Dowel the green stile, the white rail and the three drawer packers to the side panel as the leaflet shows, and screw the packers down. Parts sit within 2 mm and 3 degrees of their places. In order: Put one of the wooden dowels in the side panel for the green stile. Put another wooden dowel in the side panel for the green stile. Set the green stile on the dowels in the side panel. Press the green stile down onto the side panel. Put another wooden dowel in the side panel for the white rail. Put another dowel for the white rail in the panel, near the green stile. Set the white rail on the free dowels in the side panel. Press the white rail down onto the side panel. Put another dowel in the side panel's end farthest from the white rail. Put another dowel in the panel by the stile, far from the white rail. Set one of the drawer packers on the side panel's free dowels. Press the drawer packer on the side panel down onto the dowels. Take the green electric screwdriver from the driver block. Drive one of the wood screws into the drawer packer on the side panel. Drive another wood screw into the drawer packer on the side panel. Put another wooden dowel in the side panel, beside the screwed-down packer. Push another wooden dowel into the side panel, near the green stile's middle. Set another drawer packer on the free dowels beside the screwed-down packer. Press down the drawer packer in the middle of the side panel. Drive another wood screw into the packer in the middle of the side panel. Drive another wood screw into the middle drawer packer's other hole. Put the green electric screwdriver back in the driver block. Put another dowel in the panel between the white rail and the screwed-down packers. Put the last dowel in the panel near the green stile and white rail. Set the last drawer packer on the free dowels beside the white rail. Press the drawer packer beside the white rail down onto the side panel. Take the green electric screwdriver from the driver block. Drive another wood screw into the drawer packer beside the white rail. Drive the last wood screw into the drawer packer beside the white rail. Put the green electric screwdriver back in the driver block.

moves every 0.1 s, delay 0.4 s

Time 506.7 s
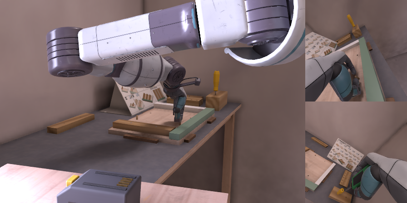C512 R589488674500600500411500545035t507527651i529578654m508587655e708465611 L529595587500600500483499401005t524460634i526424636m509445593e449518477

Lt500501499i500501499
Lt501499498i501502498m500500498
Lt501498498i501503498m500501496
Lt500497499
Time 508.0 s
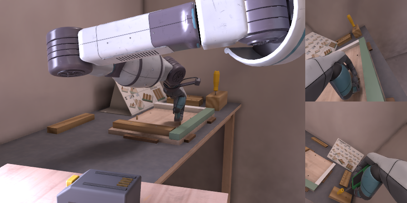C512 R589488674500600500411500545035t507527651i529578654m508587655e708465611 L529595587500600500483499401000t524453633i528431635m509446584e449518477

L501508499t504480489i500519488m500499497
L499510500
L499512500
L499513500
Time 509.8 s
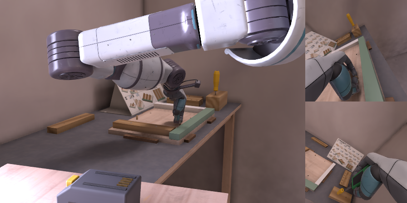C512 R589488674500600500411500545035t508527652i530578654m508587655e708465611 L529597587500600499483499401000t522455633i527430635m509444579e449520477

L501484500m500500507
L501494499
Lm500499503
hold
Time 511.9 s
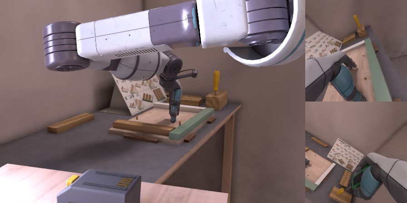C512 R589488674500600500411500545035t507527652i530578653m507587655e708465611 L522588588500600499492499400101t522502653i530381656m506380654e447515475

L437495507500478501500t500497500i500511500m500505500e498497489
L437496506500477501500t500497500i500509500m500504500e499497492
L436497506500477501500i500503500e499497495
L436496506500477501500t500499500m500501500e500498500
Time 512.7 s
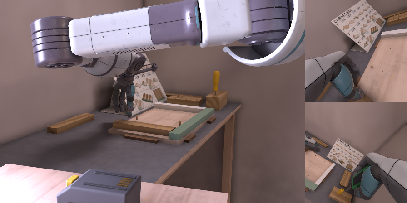C512 R589488674500600500411500545035t507527652i530578653m507587655e708465611 L470585593500600500553500415067t522486653i530398655m506399655e445511463

L438496507501478501500t500502500e502499515
L449503505500482501500i500498500
L463508505500487502500
L480515502500492502500
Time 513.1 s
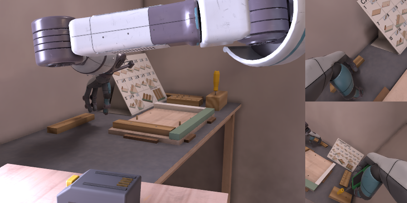C512 R589488674500600500411500545035t507527652i530578653m507587655e708465611 L443584595501600499577499436060t522482653i530402655m506401655e445511464

L492514502
L499509501
hold
hold
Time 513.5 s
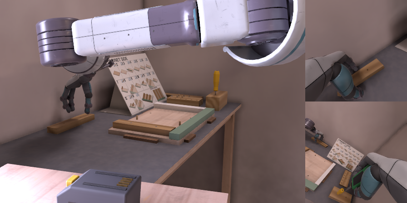C512 R589488674500600500411500545035t507527652i530578653m507587655e708465611 L424585597501600500590499456063t521484653i530400655m506400655e446511470

hold
Lt501493500i500492500m500491500
Lt502480501i500489500m500482501
Lt502481501i500490500m500482501
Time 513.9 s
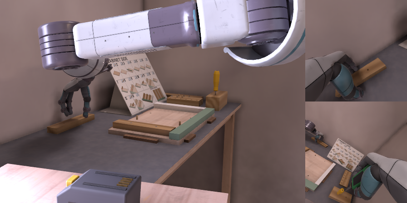C512 R589488674500600500411500545035t507527651i530578653m507587655e708465611 L423588597500600500590500457063t521484653i530400655m506400655e446514471

Lt502483500i500493500m500485499
Li500495500
Li500495500
Li500496500
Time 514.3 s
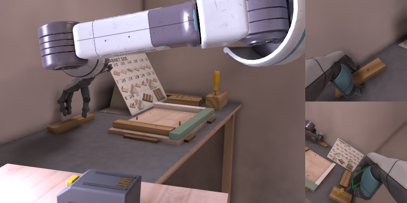C512 R589488674500600500411500545035t507527651i530578653m507587655e708465611 L423589597500600500590500457062t523472654i530391655m506387655e446514471

Li500496500
Li500496500
Li500496500
Li500496500
hold
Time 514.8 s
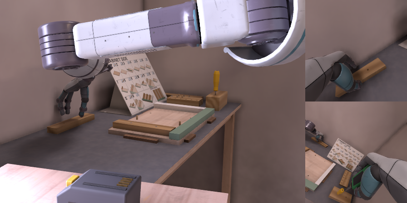C512 R589488674500600500411500545035t507527651i530578653m507587655e708465611 L423589597500600500590500457060t524460654i530383655m506376654e446514471

L500501500
L500507499
L501513499
L501517499
L500517500e501504503
Rt508533492 L500515500
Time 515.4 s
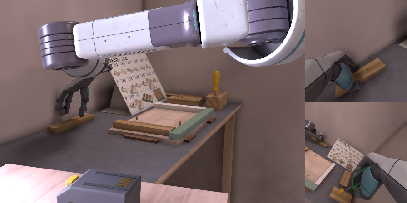C512 R589488674500600500411500545035t507527651i530578653m507587655e708465611 L423589597500600500590500457063t524459654i530376655m506376654e446514471

L501511500
L501506500
hold
hold
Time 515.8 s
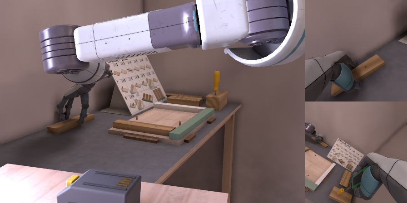C512 R589488674500600500411500545035t507527652i530578653m507587655e708465611 L423596597500600500590500457063t524459654i530376655m506376654e447516472

hold
Lt497500499i500502499m500504500
Lt497499499i500504499m500506500
hold
Lt499502500i500505500m500506500
Li500507500m500501500
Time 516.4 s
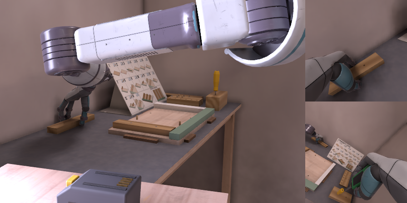C512 R589488674500600500411500545035t507527652i530578653m507587655e708465611 L423598597500600500590500457063t524459654i530376655m506376654e447517472

Lt500503500i500507500
Lt500506500i500501500m500501500
Lt501497498i500505501m500504500
Lt502484495i500513501m500509500
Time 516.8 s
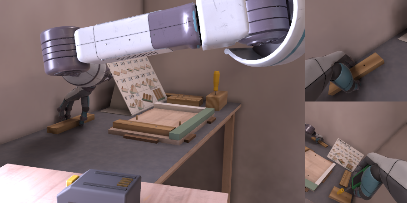C512 R589488674500600500411500545035t507527652i530578653m507587655e708465611 L423598597500600500590500457057t521459653i530381654m506382654e447517472

Lt503472490i500521501m500512500
Lt503475491i500519500m500510500
Lt503475490i499521499m500509499
hold
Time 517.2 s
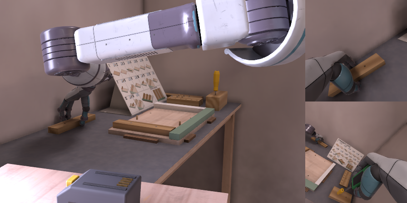C512 R589488674500600500411500545035t507527652i530578653m507587655e708465611 L423598597500600500590500457057t521463653i530386654m506384654e447517472

hold
Li500521499
hold
hold
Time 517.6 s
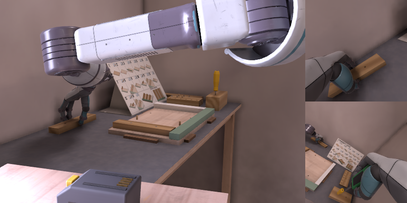C512 R589488674500600500411500545035t507527652i530578653m507587655e708465611 L423598597499600500590501457044t522455651i530391655m506390654e447517472

L500496500
L500491500
L500484500
L501479499
L504473499500502500500
L510470499500506500500e496485492
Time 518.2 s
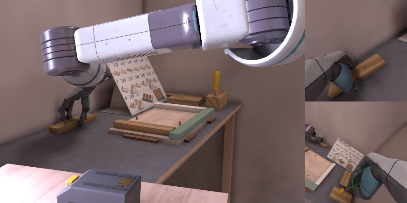C512 R589488674500600500411500545035t507527652i530578653m507587655e708465611 L423598597499600500590500457044t522456651i530391655m506391654e447517472

L527477498500516500500e496487486
L546489496500525500500e496492480
L556497494500530500500e497497480
L557497495500531500500e497497482
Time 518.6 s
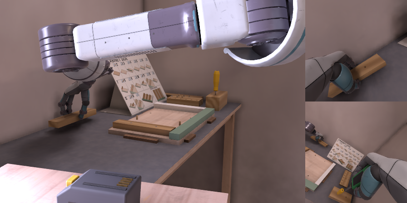C512 R589488674500600500411500545035t507527652i530578653m507587655e708465611 L424590597500600500590500456044t522456651i530391655m506391654e446514471

L556496496500531499500e498496485
L556496496500531499500e498495488
L556497495500531499500e499496492
L556497495500531499500e499496497
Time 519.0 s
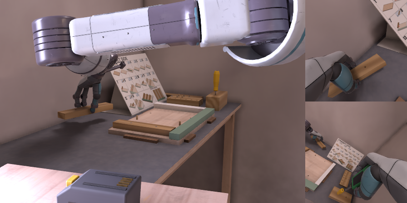C512 R589488674500600500411500545035t507527652i530578653m507587655e708465611 L440584596499600500572501431044t522456651i530392655m506391654e445511464

L556496496500531498500e500496501
L557496496500531498500e500496505
L557496496500531499500e500494509
L556498495499530499500
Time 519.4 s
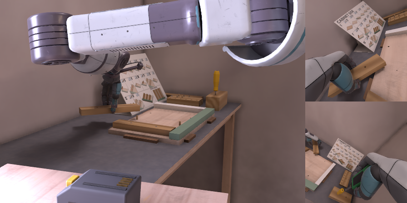C512 R589488674500600500411500545035t507527652i530578653m507587655e708465611 L463583594498600500535501406044t522456651i530392655m506391654e444509459

L548497497500527499500
L540499497500522499500
L529507498500516499500
L519514498499510499500
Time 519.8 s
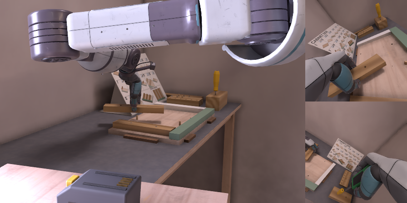C512 R589488674500600500411500545035t507527652i530578653m507587655e708465611 L486582592498600500492500400044t522456651i530392655m506391654e444507461

L509515499499505499500
L503510500
hold
L500501500501500499500
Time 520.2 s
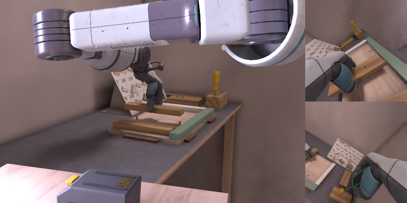C512 R589488674500600500411500545035t507527652i530578653m507587655e708465611 L503582591498600501460500408044t522456651i530391655m506391654e445507467

hold
hold
L502499504
Rt506534491m500485495 L503500507501499499500
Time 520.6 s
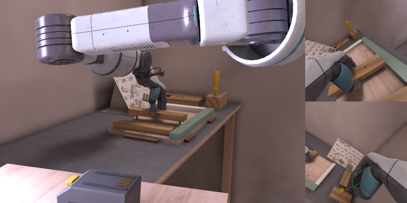C512 R589488674500600500411500545035t507527652i530578653m507587655e708465611 L506587591499600500456499410044t522456651i530392655m506391654e445510468

L502500506
hold
hold
hold
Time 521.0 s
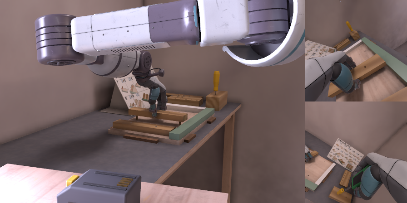C512 R589488674500600500411500545035t507527652i530578653m507587655e708465611 L506587592500600500456500410044t522456651i530392655m506391654e445510469

hold
L501500499
L500501499e500497502
L500502499
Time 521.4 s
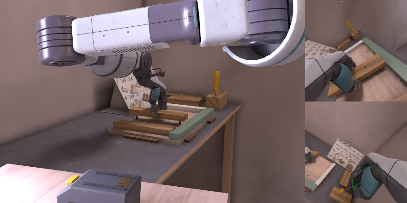C512 R589488674500600500411500545035t506527651i530578653m508587655e708465611 L506587593501600501457501410044t522456651i530392655m506391654e446511470

Rt508533492m500485495 L500502500
L500503500
L500503500
L500503499
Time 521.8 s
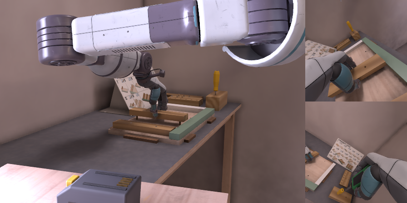C512 R589488674500600500411500545035t506527651i530578653m508587655e708465611 L506588593501600501457501410044t522456651i530392655m506391654e446510470

L501503499
L500502500
hold
hold
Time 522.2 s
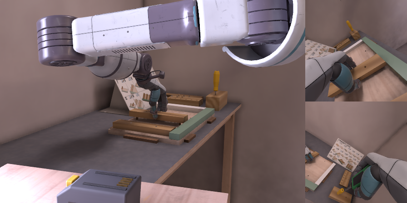C512 R589488674500600500411500545035t506527651i530578653m509587655e708465611 L506589593501600501457501410044t522456651i530392655m506391654e446511470

Rt509534491
L500502500
L500506499499500501500
L500510499
L500513499
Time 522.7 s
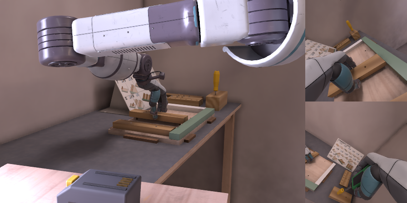C512 R589488674500600500411500545035t506527651i530578653m509587655e708465611 L506590593501600501457502410044t522455651i530392655m506391654e446511470

L500515499
L500514499
hold
hold
